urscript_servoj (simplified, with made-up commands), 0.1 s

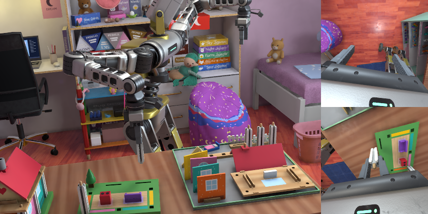R joints 75 128 -83 119 -84 81 -34, 166 -534 989, 1 1 -100, 41 -91 -1, 22. L joints -5 118 15 100 119 -93 16, 363 420 1151, 0 0 -100, 0 -100 0, 110. Torso joints 439. Base. Camera 751 -1679 1608, -37 86 -36, 93 37 -6
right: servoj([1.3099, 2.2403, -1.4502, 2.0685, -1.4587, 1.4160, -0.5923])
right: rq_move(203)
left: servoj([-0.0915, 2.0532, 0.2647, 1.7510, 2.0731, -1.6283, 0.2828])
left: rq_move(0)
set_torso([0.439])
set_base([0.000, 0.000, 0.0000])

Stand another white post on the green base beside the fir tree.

right: servoj([1.3108, 2.3126, -1.5050, 1.9619, -1.4494, 1.3866, -0.7791])
right: rq_move(254)
set_base([0.000, 0.000, -0.0002])
